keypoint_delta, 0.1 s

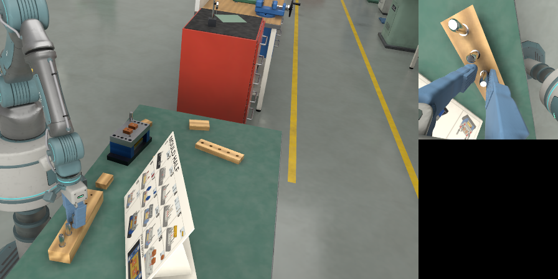R -312 867 876, 0 100 0, -69 0 73, 23. Base. Camera 924, 6 53 84, 99 -11 0

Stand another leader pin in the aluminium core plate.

R500500500485500517517500484 B500500500
